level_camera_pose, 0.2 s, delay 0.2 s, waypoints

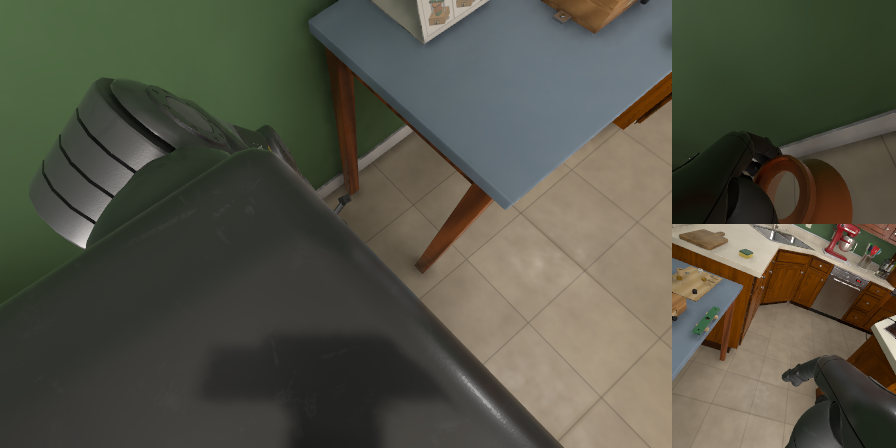R 457 139 29, -11 97 23, 90 0 44, 96, tips 15 -12 123, 23 103 125, 7 106 126, -10 40 66, -22 39 60. L -163 946 311, 0 100 0, 86 0 -51, 67, tips 16 -5 124, 20 -89 125, 4 -86 125, -12 -84 122, -28 -84 109. Base. Head 49 66. Camera 1271, -8 94 33, 100 9 0
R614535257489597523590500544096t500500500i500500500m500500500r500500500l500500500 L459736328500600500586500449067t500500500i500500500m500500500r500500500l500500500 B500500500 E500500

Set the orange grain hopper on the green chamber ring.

Ri500503499 L459736328500600500586500449053t499479498i500513500m500506500r500501500 B497435535 E499500
